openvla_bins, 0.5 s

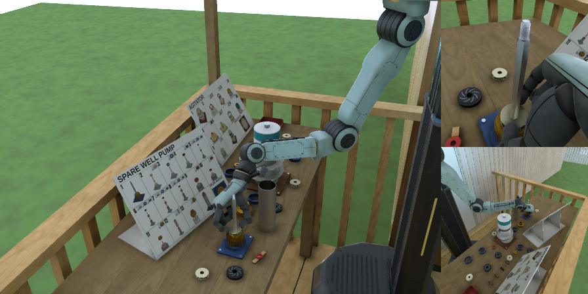R 46 270 1388, 21 98 2, -93 21 -29, 20, tips 22 29 129, 23 82 131, 8 54 76, -14 51 67. Base. Camera 994, -4 -87 -50

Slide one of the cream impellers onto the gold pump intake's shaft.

128 129 128 128 128 128 109 126 102 146 124 160 146 128 126 134 128 127 133 128 128 128
